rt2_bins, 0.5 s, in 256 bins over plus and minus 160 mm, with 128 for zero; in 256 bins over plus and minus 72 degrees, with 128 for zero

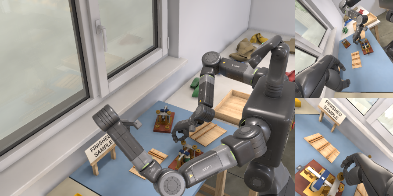R 375 8 99, 1 1 -100, 100 1 1, 1, tips 11 53 115, 24 70 125, 6 70 126, -10 41 62, -21 39 58. L 452 379 343, 0 -1 -100, -26 97 -1, 17, tips 15 -24 124, 15 -69 126, 7 -43 74, -10 -40 66, -21 -40 59. Base. Camera -118 1156 1167, 43 -72 -54, -87 -49 -4

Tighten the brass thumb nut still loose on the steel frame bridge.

0 128 128 128 128 128 154 92 133 108 127 128 128 128 128 128 128 128 128 131 128 128 129 128 129 128 128 128 128 210 128 128 128 128 128 128 128 128 128 128 128 128 128 128 128 128 128 128
